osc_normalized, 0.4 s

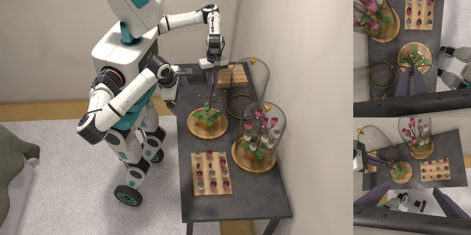R 385 -191 446, 21 37 -90, 18 -92 -34, 128. L 435 88 287, 6 -7 -100, -83 -56 -1, 11. Base. Camera 677 -1008 1336, -24 61 -75, 93 36 -1

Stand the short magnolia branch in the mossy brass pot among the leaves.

[0.000, 0.000, 0.000, 0.000, 0.000, 0.000, -1.00, -0.001, -0.133, -0.223, 0.008, -0.001, -0.117, 0.87, 0.000, 0.000, 0.000]
